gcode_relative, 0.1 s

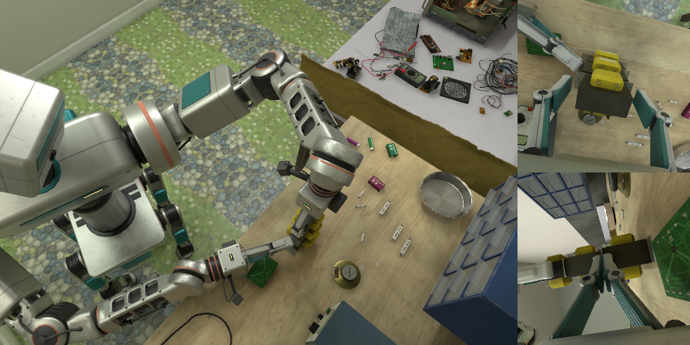R 568 443 74, 19 98 -3, -1 -3 -100, 1. L 558 509 168, -1 0 -100, -33 94 0, 95. Camera 735 245 920, -40 25 -88, 51 86 1

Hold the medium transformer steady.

T1 G91 G1 X0.0 Y0.0 Z0.0 A0.1 B-0.1 C0.0 S16.9
T2 G91 G1 X-0.2 Y-0.4 Z2.8
